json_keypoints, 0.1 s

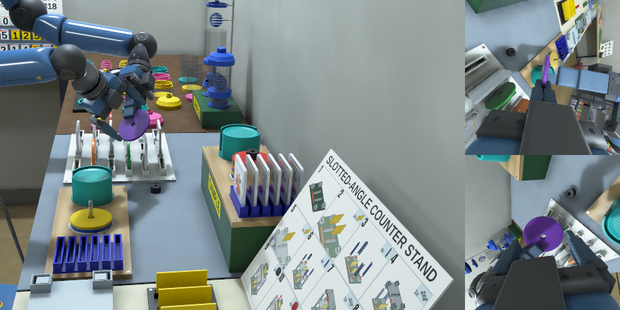R 496 -145 172, 56 43 -71, -56 -44 -71, 94. L 505 -103 165, -17 -77 -61, -55 -44 71, 7. Base. Camera 463 -1539 630, 19 91 -37, 98 -19 5
{"right": {"points": [428.8, -197.2, 256.7, 527.2, -120.0, 212.0, 463.9, -170.1, 131.5]}, "left": {"points": [525.5, -10.2, 238.9, 497.6, -108.6, 174.8, 512.3, -97.0, 156.0]}, "base": [0.0, 0.0, 0.000]}

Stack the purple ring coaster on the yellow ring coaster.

{"right": {"points": [431.0, -196.6, 253.4, 529.4, -119.4, 208.7, 466.0, -169.4, 128.2]}, "left": {"points": [525.7, -10.2, 238.9, 499.6, -107.2, 172.5, 510.7, -98.4, 158.4]}, "base": [0.1, 0.0, 0.000]}
